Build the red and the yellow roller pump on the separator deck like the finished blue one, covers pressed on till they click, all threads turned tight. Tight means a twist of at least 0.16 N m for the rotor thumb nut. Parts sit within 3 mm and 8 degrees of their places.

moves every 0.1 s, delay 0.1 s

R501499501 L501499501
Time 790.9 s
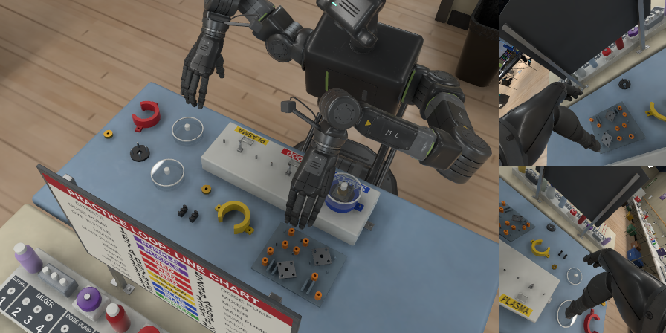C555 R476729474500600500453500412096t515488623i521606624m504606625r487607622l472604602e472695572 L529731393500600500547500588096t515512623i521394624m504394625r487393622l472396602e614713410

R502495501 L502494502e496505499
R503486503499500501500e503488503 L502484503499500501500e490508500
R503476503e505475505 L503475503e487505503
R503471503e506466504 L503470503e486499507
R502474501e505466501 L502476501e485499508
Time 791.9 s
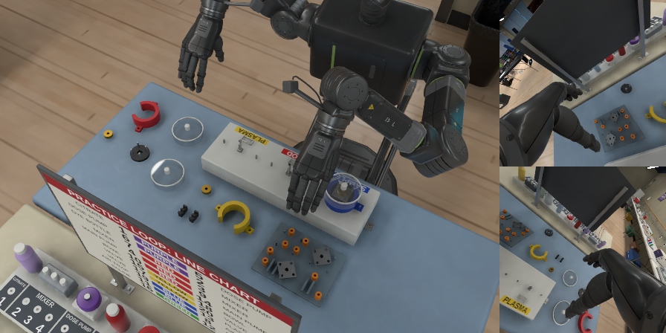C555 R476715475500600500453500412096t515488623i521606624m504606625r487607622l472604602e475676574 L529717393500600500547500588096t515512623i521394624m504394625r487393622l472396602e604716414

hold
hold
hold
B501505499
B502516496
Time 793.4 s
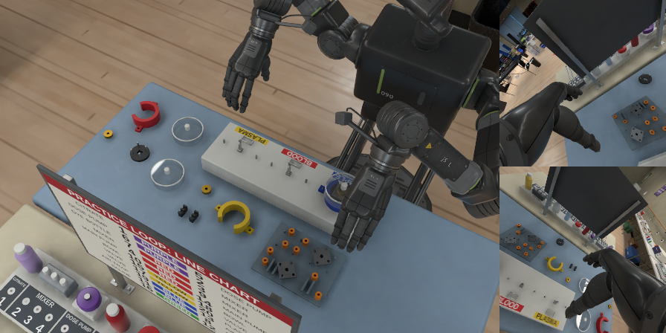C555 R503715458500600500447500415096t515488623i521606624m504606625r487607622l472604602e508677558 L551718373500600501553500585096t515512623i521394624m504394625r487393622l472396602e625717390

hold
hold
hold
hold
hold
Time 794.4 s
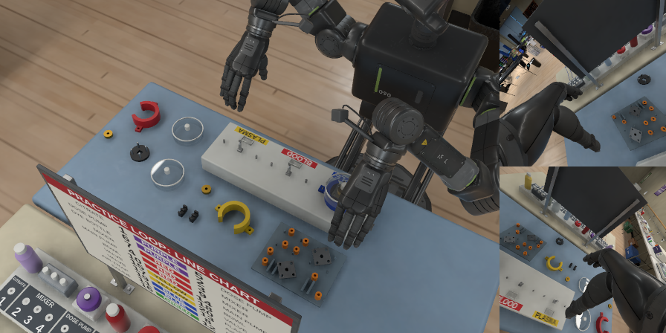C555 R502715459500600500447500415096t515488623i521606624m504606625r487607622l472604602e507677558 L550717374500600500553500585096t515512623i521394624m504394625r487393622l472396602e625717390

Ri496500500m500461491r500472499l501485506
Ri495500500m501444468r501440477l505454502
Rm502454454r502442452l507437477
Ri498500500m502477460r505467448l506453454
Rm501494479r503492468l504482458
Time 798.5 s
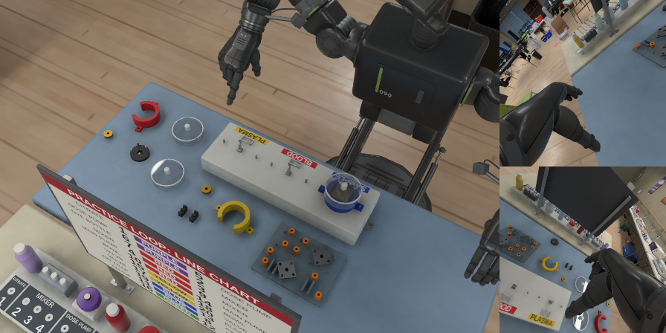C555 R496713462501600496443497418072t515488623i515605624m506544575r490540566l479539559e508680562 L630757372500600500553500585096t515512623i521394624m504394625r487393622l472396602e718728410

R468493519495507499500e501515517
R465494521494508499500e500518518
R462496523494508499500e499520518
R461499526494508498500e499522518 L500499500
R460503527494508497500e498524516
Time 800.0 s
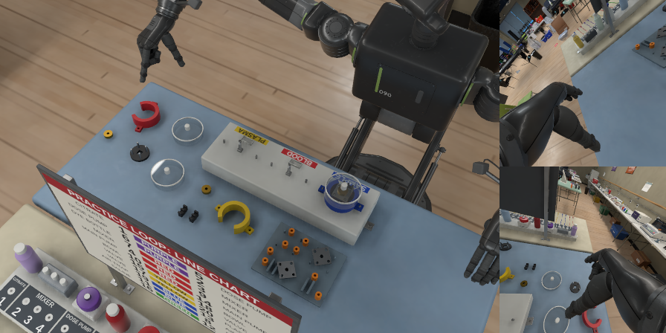C555 R443729490512594469421490440072t515488623i515606624m506544575r490540566l479539559e500718576 L630757372500600500553500585096t515512623i521394624m504394625r487393622l472396602e718728410

R480527490503498499500e485515483
R482525487504497500500e485512482
R484519485504496501500e487508481
R486516485505496502500
R487513486506497503500
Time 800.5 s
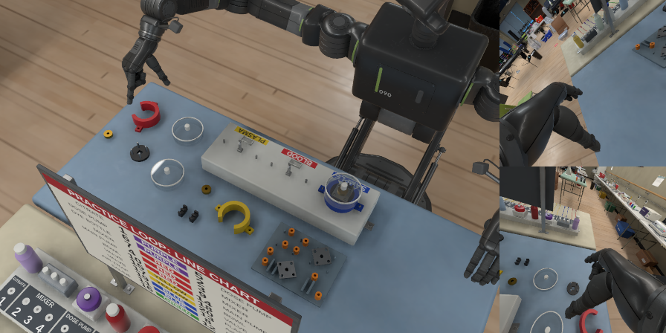C555 R432743485515595474424495435072t515488623i515606624m506544575r490540566l479539559e492725567 L630757372500600500553500585096t515512623i521394624m504394625r487393622l472396602e718728410

R488509487506497504500e489500482
R488505489506497505500
R488501491506497505500
R489500493506497505500
R489496495506498505500e494496487
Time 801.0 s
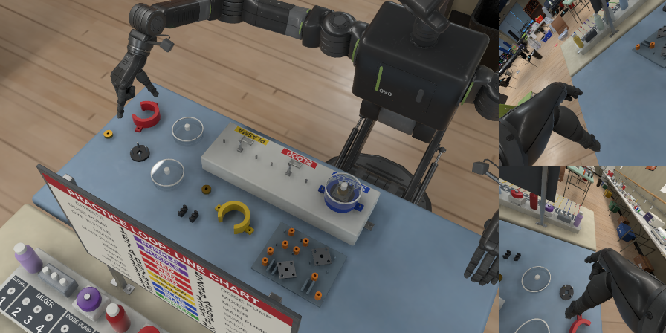C555 R425748479510598485428497431072t515488623i515606624m506544575r490540566l479539559e487726557 L630757372500600500553500585096t515512623i521394624m504394625r487393622l472396602e718728410

R490494497506499506500
R492493498505499505500
R493494500505499504500
R493493500504499504500
R495494501503500503500
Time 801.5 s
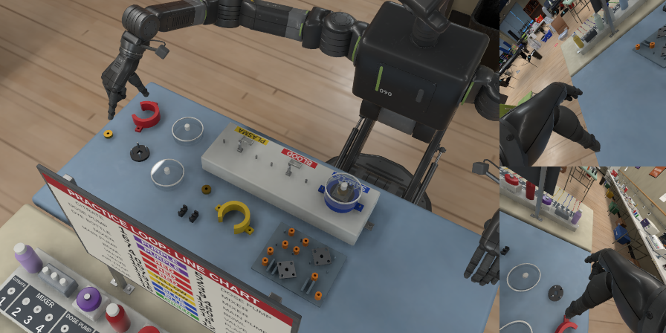C555 R419746477503600495430499428072t515488623i515606624m506544575r490540566l479539559e485724550 L630757372500600500553500585096t515512623i521394624m504394625r487393622l472396602e718728410

R497495501502500502500e499492500
R499496501501500502500e504475506 Le500501499
hold
hold
hold
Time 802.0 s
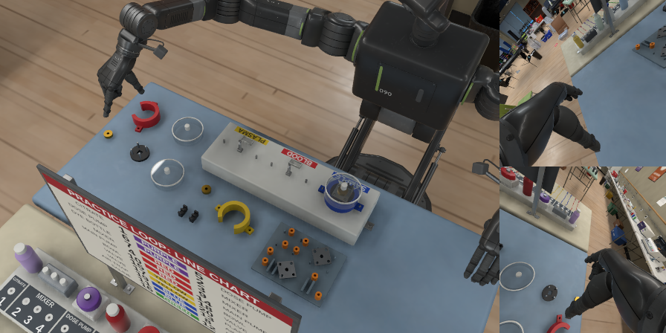C555 R417744477499600499431498428072t515488623i515606624m506544575r490540566l479539559e485718550 L629756372500600500553500585096t515512623i521394624m504394625r487393622l472396602e718728410

hold
R500499500
R501503500t500504501i500496501
R501513500t500510501i500491501
R501527501t500511501i500489501
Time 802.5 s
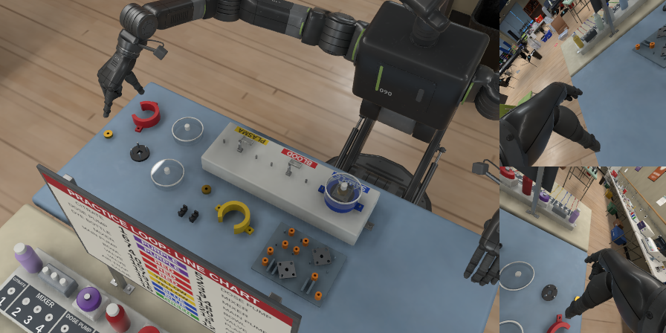C555 R417745478499600499431498428071t515489623i515604624m506544575r490540566l479539559e485718551 L629757372500600500553500585096t515512623i521394624m504394625r487393622l472396602e718728410

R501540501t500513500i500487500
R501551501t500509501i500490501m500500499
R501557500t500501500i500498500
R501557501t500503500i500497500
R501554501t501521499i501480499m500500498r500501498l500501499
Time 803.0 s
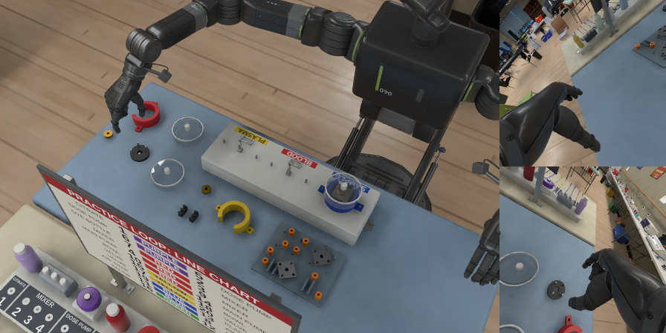C555 R417767478499600499431499428047t515504625i516588626m506544574r490540566l479539559e486723554 L629757372500600500553500585096t515512623i521394624m504394625r487393622l472396602e718728410

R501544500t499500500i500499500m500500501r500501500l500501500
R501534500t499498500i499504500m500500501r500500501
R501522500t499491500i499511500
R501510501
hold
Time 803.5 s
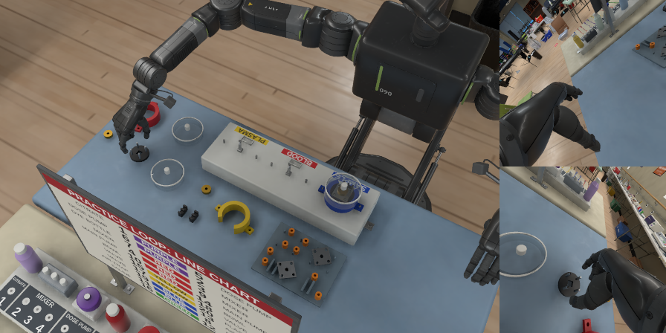C555 R417789478499600499431499428043t515507625i515586626m506544574r490540566l478540559e486726553 L629757372500600500553500585096t515512623i521394624m504394625r487393622l472396602e718728410

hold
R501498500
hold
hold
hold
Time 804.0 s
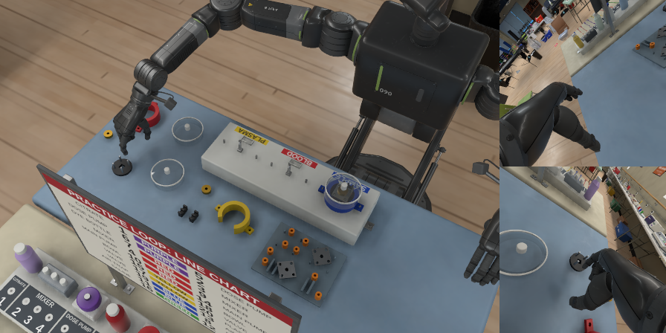C555 R417789478499600499431498428045t515506625i515587626m506544574r490540566l478540559e486726553 L629757372500600500553500585096t515512623i521394624m504394625r487393622l472396602e718728410

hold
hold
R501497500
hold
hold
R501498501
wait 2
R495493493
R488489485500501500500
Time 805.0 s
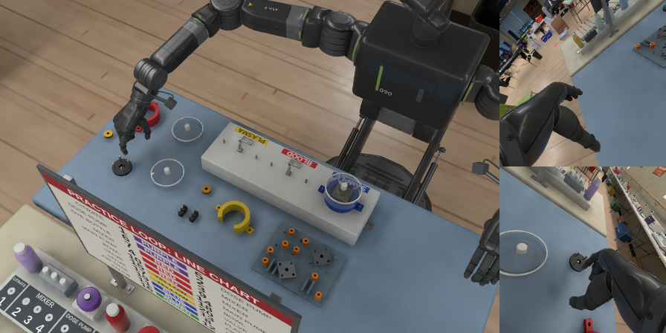C555 R417789478499600499431498428045t515506625i515588626m506544574r490540566l478540559e486726553 L629757372500600500553500585096t515512623i521394624m504394625r487393622l472396602e718728410

R478488473500502500500
R473493468500502500500
R478503473
R487511484500501501500
R495510495
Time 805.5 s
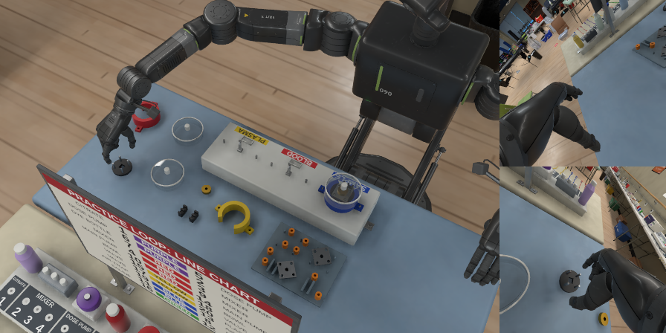C555 R407786466500600499429499430045t515506625i515588626m506544574r490540566l478540559e481726535 L629757372500600500553500585096t515512623i521394624m504394625r487393622l472396602e718728410

hold
hold
R501498500
hold
hold
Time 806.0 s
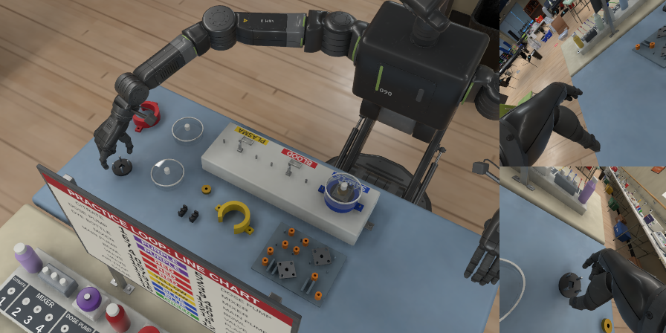C555 R406789464499600499429498430045t515506625i515588626m506544574r490540566l478540559e481728533 L630757372500600500553500585096t515512623i521394624m504394625r487393622l472396602e718728410

hold
hold
R501500501
R501503500
R501505500
R501505500
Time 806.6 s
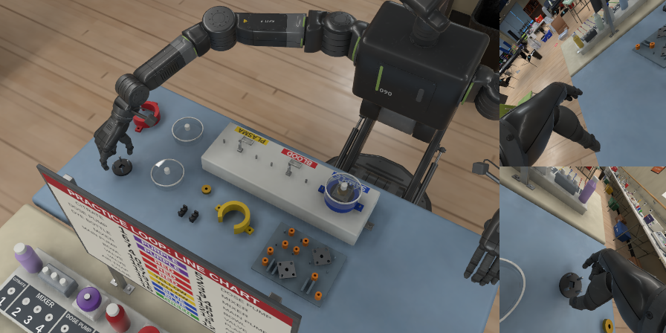C555 R406790464499600499429498430045t515506625i515588626m506544574r490540566l478540559e481728533 L630757372500600500553500585096t515512623i521394624m504394625r487393622l472396602e718728410

R501504501
R502504501
R502504500500499500500
R501504500
R501504500
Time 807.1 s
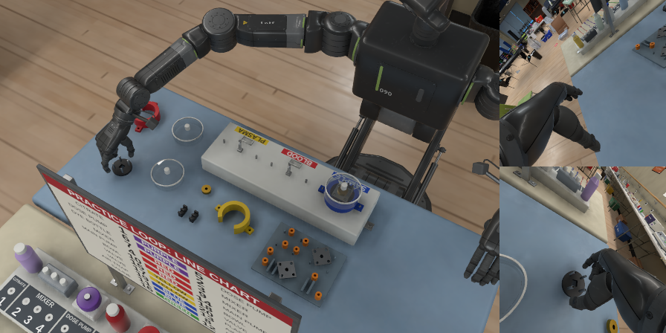C555 R406793464499600499429498429045t515506625i515588626m506544574r490540566l478540559e481729532 L629757372500600500553500585096t515512623i521394624m504394625r487393622l472396602e718728410

R501504500
R501504500
R501504501
R501505501
R501505501
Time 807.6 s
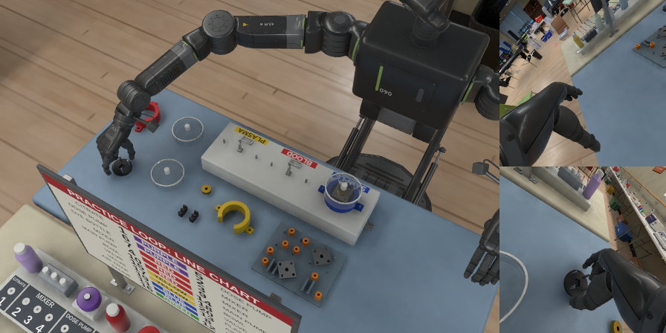C555 R406796464499600499429498429045t515506625i515588626m506544574r490540566l478540559e481730531 L629757372500600500553500585096t515512623i521394624m504394625r487393622l472396602e718728410

R501504500
R501504500
R501504500
R501498501t501500500
hold
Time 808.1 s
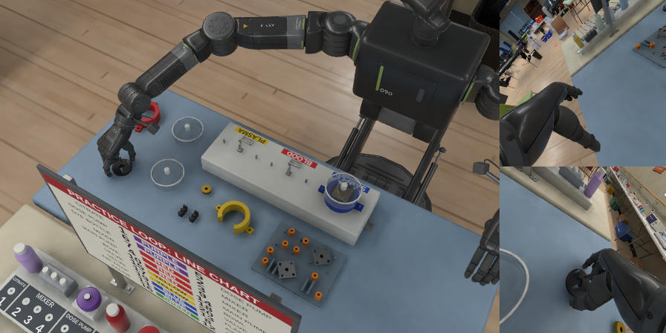C555 R406798464499600499429499429045t514506625i515588626m506544574r490540566l478540559e481731531 L630757372500600500553500585096t515512623i521394624m504394625r487393622l472396602e718728410

hold
hold
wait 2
Rt500502500i500497500
R500499500t500504500i500496500
Ri500496500
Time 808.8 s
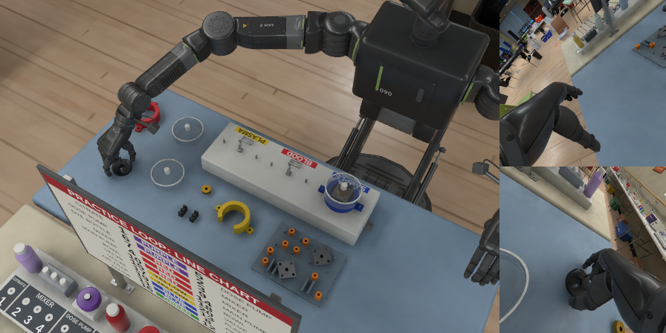C555 R406798464499600499429498429045t515506625i515587626m506544574r490540566l478540559e481731531 L629757372500600500553500585096t515512623i521394624m504394625r487393622l472396602e718728410

R501499500t500503500i500496500
Rt500503500i500496500
Rt500503500i500495500
Rt500503500i500495500
Rt500499500i500500499
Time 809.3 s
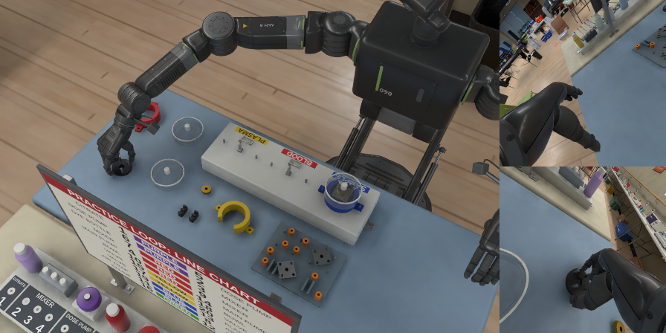C555 R406798464499600499429499429038t515509625i515580626m506544574r490540566l478540559e481731531 L630757372500600500553500585096t515512623i521394624m504394625r487393622l472396602e718728410

Rt500504500i500497500m500500499r500500499
Rt501507500i501494500m500500497r500500497l500500498
hold
Rt501507499i501493499m500500497r500500497l501500497
Rm500500497r500500497
Rm500500497r500500497l501501498
Rt500507500m500500497r500500497l500500498
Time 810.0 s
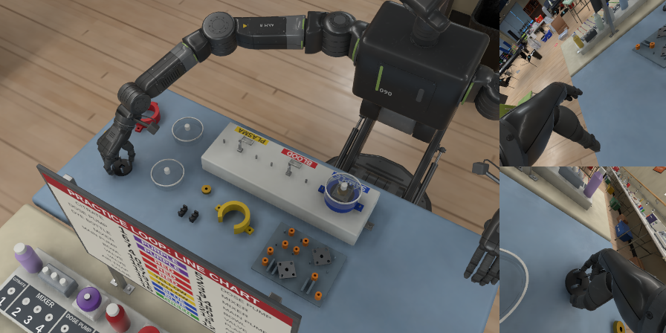C555 R406798464499600499429499429037t515509624i516579625m506544570r490540562l479540556e481731531 L629757372500600500553500585096t515512623i521394624m504394625r487393622l472396602e718728410

hold
R501496501i500494500m500500497r500501498l500501498
R501493501
R505487501500498500500
R512481500500495500500m500501499r499501499
R525475501500488500500
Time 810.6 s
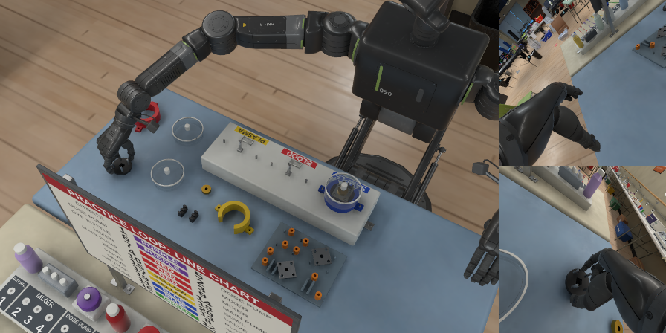C555 R407796464499600499430499429037t515510624i515579626m506544565r491541559l479541553e481731532 L629757372500600500553500585096t515512623i521394624m504394625r487393622l472396602e718728410

R538473502500481500500
R549474503500475500500
R556476503500472500500
R560479504500470499500
R561481503500470499500
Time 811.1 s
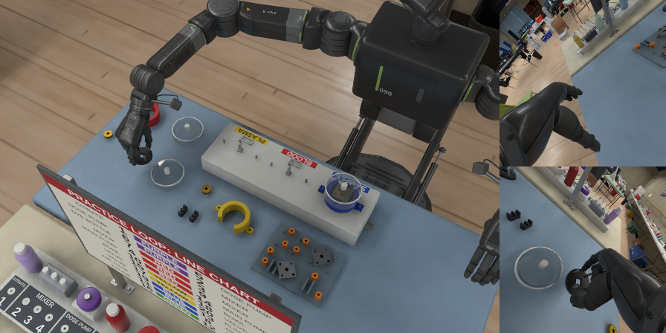C555 R426784465498600499458498409037t515510624i515579626m506545565r490542558l479541553e484727548 L630757372500600500553500585096t515512623i521394624m504394625r487393622l472396602e718728410

R561482503500469499500
R561483503500469499500
R562483504500469499500
R562483503500469499500
R561483503500469499500
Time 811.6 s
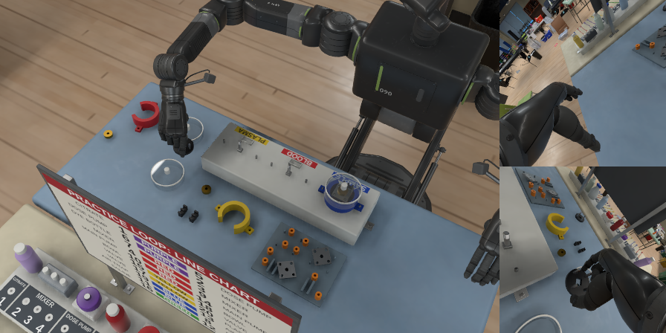C555 R457775467499600498510499401037t515510624i515579626m506545565r490542558l479541553e488726559 L630757372500600500553500585096t515512623i521394624m504394625r487393622l472396602e718728410

R561483503500469498500
R559487503501470498500
R553493503501473499500
R541501502500479499500
R527507501500486499500
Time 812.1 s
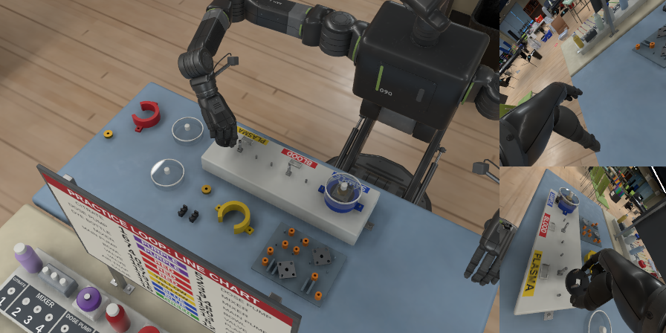C555 R487769468500600499559499419037t515510624i515579626m506545565r490542558l479541553e489726561 L630757372500600500553500585096t515512623i521394624m504394625r487393622l472396602e718728410

R514507501500493499500
R506503501
hold
hold
R500499500
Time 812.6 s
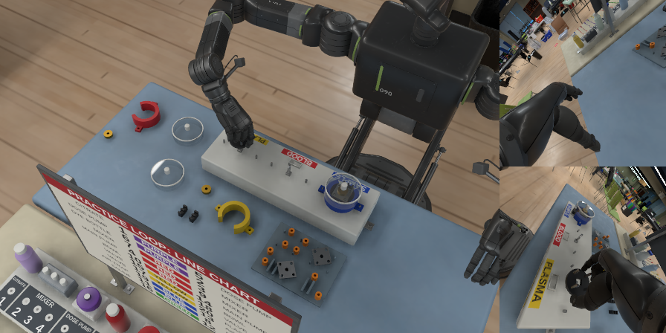C555 R494771469501600499569498427037t515510624i515579626m506545565r490542558l479541553e489726560 L630757372500600500553500585096t515512623i521394624m504394625r487393622l472396602e718728410

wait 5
R500500501
hold
hold
hold
R501503500
R501508500
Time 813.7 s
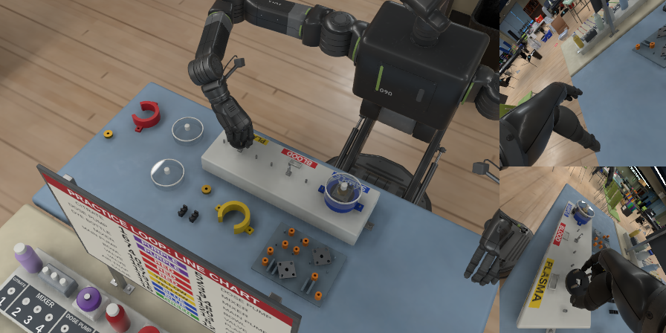C555 R494772469501600499569498427037t515510624i515579626m506545565r490542558l479541553e489726560 L630757372500600500553500585096t515512623i521394624m504394625r487393622l472396602e718728410

R501514500
R501516500
R501516501
R501512501500501500500
R500507501
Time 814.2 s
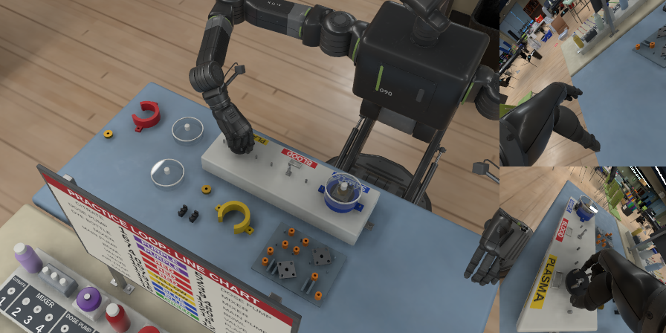C555 R494779469501600499569498427037t515510624i515579626m506545565r490542558l479541553e489727560 L630757372500600500553500585096t515512623i521394624m504394625r487393622l472396602e718728410

R500502500500500500500
hold
hold
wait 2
R501501500
R501503500
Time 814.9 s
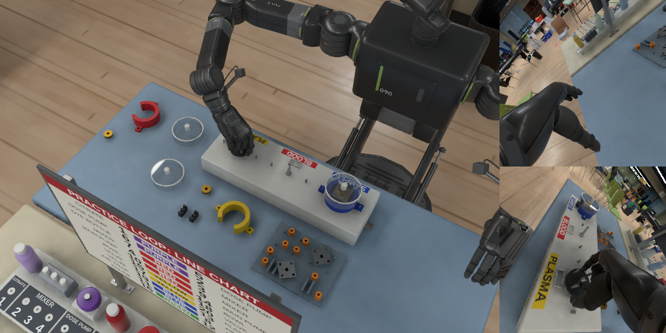C555 R494781469501600499568499427037t515510624i515579626m506545565r490542558l479541553e489727560 L630757372500600500553500585096t515512623i521394624m504394625r487393622l472396602e718728410

R501504500
R500504500
R500504500
R500503500
hold
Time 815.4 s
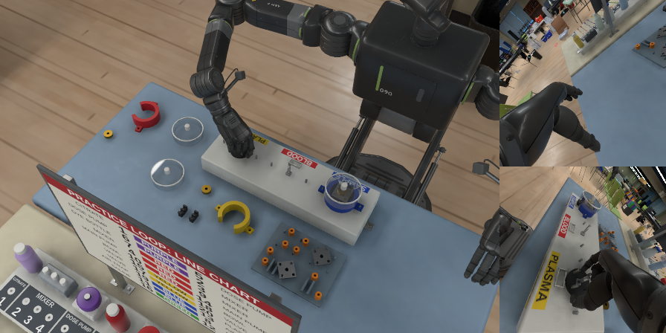C555 R494783469501600499568499427037t515510624i515579626m506545565r490542558l479541553e488727560 L630757372500600500553500585096t515512623i521394624m504394625r487393622l472396602e718728410

R500499500
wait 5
Rt500503500i500497500
Rt500501500i500499500
Rt500499500i500501500
Rt500498500i500502500
Rt500498500i500502500
Rt500497500i500503500
Ri500505500m500500501r500500501l500500501
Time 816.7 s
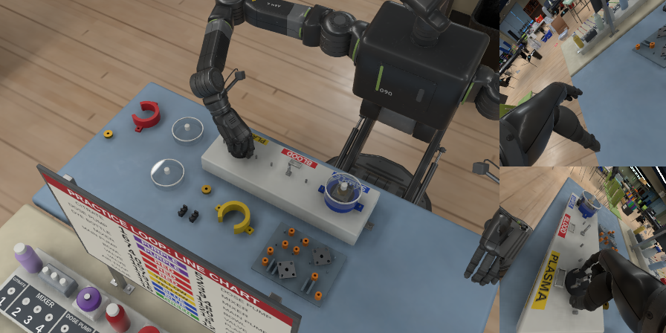C555 R494783468501600499568499427041t515507624i515581626m506545565r490542558l479541553e488727559 L630757372500600500553500585096t515512623i521394624m504394625r487393622l472396602e718728410

Rm500499502r500500502
R501496501t500501500m500499505r500499504l500499502
R501490501m500500506r500499505
R500489501m500500506r500499505l501498503
R500493500m500500504r500500502l501499504
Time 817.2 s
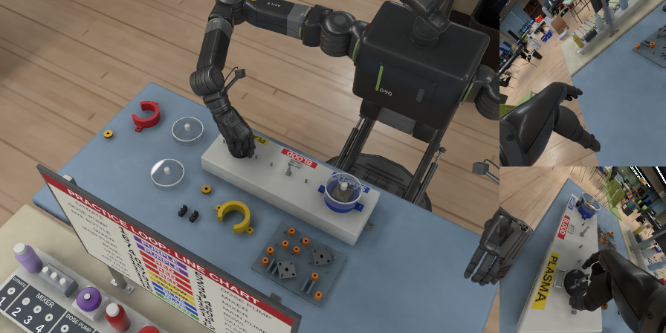C555 R494781469501600499568499427044t515507624i515586626m506544571r490540563l478540555e488727560 L630757372500600500553500585096t515512623i521394624m504394625r487393622l472396602e718728410

Rr500500502l501499503
Rm500500501l500500502
Rm500500501
R501498500t500503500i500499500l500500501
R503489497t500508500i500493500
R506478491500501500500t500512500i500489500
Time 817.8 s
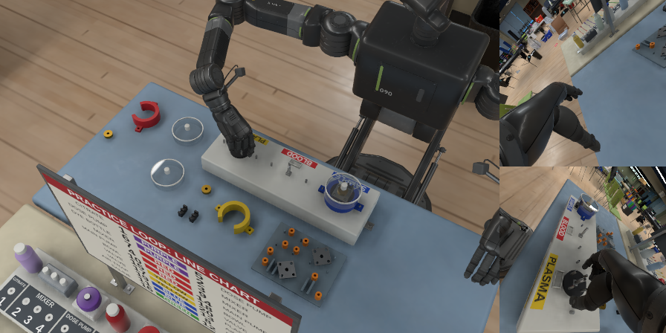C555 R494779468501600499568499427042t515508624i515585626m506544574r490540566l478539559e488727560 L630757372500600500553500585096t515512623i521394624m504394625r487393622l472396602e718728410

R511470481500502500500t500511500i500489500
R517470471500503500500t500510500i500488500
R524483459500505500500t500509500i500494500
R529499451501506500500i500494500
R531509448500507500500t500502500i500494499m500500499l500500499e488502452
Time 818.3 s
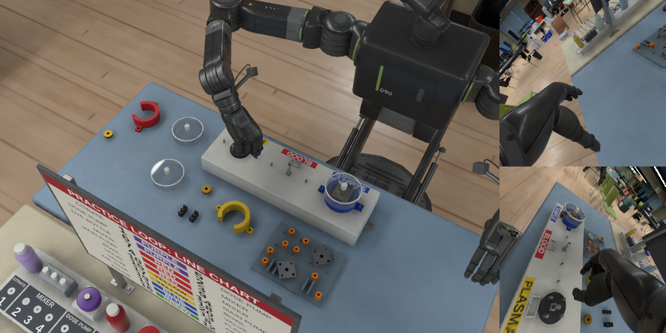C555 R503768454501600499564499423018t515524624i515570626m506544574r490540566l479539560e485727550 L630757372500600500553500585096t515512623i521394624m504394625r487393622l472396602e718728410

R531511447500507501500i500497500m500500501l501500500e491500449
R531511448500507501500t500501499i500497499m500500501e494500448
R530512448499507501500t500502500i500501500m500500501l500500501e498501446
R530515449499507500500e502503445
R529518451499506500500
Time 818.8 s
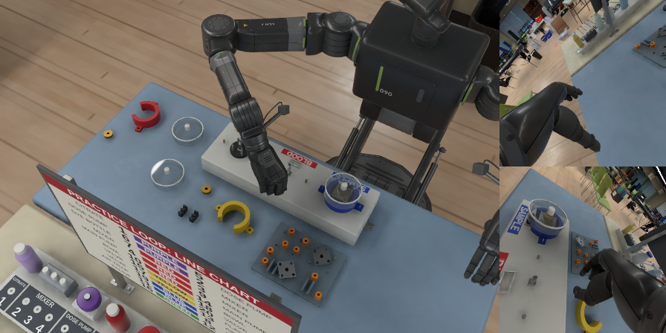C555 R518775427500600500554500416014t515526624i515566625m506543575r490540566l479539560e480727523 L630757372500600500553500585096t515512623i521394624m504394625r487393622l472396602e718728410

R524526460500505500500
R518531469499504501500
R511529480499503501500
R506523489499502500500
R502513496
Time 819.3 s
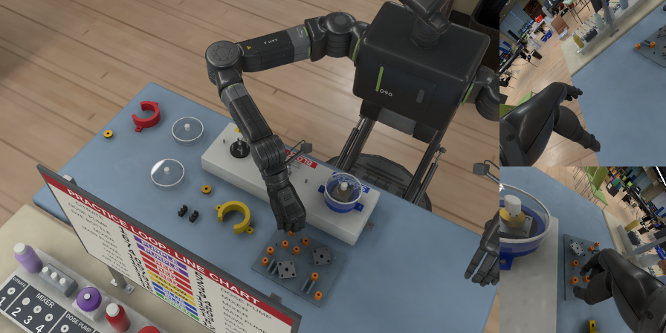C555 R528788409500600501548501412013t515527624i515567625m506543575r490540566l478539560e484732501 L630757372500600500553500585096t515512623i521394624m504394625r487393622l472396602e718728410

hold
hold
hold
hold
R500499501
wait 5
R499499502
hold
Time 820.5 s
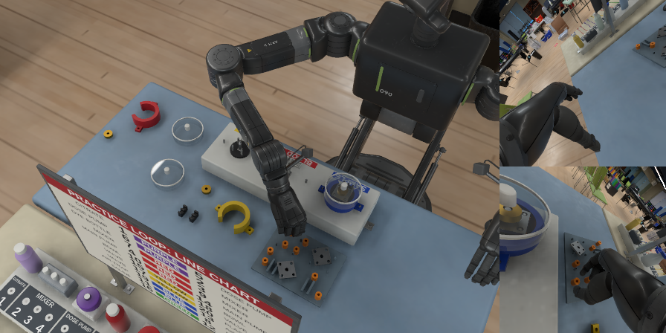C555 R529790408500600500548500412013t515527624i515567625m506543575r490540566l478539560e485734500 L630757372500600500553500585096t515512623i521394624m504394625r487393622l472396602e718728410

hold
hold
R501505499
R501510498
R501512499
R500510500
